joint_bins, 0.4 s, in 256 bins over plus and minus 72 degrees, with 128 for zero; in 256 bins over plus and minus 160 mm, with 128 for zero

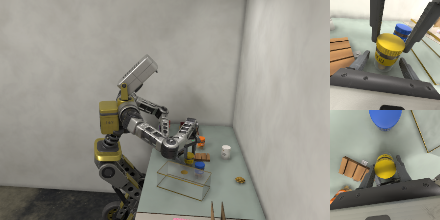R joints 67 59 -68 115 80 -97 118, 395 -249 84, 0 -1 -100, -90 -44 0, 55. L joints 67 -3 -111 91 -14 -45 -84, 391 -242 30, 55 -76 -34, -81 -58 1, 84. Torso joints 318. Base. Camera -121 -1676 938, 23 91 -35, 97 -23 2

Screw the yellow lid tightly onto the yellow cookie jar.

140 123 134 127 139 115 125 105 132 138 125 150 128 117 128 194 127 128 128 128
